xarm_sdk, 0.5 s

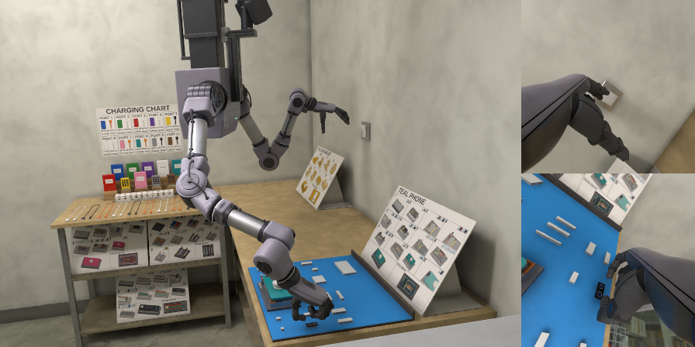R 413 -587 31, 0 0 -100, 98 19 0, 20, tips 15 22 108, 23 70 110, 5 44 74, -11 40 66, -27 38 60. L 480 345 444, 35 24 -91, -94 1 -35, 96, tips 15 12 123, 26 -105 124, 5 -106 125, -16 -106 122, -40 -102 103. Base. Camera 474 -1578 665, -18 96 -22, 98 17 -5
right.set_servo_cartesian([413.1, -586.8, 31.0, -180.0, -0.1, 100.7])
right.set_gripper_position(175)
right.move_thumb(15.3, 22.3, 108.1)
right.move_index(23.0, 70.5, 109.8)
right.move_middle(5.0, 43.7, 74.2)
right.move_ring(-11.3, 39.8, 65.8)
right.move_little(-27.1, 37.7, 59.7)
left.set_servo_cartesian([480.0, 344.8, 444.1, -158.7, 13.2, -85.7])
left.set_gripper_position(850)
left.move_thumb(15.0, 12.0, 123.1)
left.move_index(25.9, -105.4, 124.4)
left.move_middle(5.0, -106.2, 125.3)
left.move_ring(-16.1, -106.3, 121.7)
left.move_little(-39.7, -102.0, 103.2)
base.move(0.0, 0.0, 0.0)

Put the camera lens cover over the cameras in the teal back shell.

right.set_servo_cartesian([412.5, -583.5, 12.5, -180.0, -0.1, 100.6])
right.set_gripper_position(177)
right.move_thumb(15.4, 22.1, 108.2)
right.move_index(22.8, 70.7, 109.1)
right.move_middle(5.0, 43.1, 73.8)
right.move_ring(-11.3, 39.8, 66.7)
right.move_little(-27.1, 37.7, 59.1)
left.set_servo_cartesian([480.1, 345.3, 444.3, -158.7, 13.2, -85.7])
left.move_thumb(15.0, 11.9, 123.1)
base.move(0.0, 0.1, 0.0)
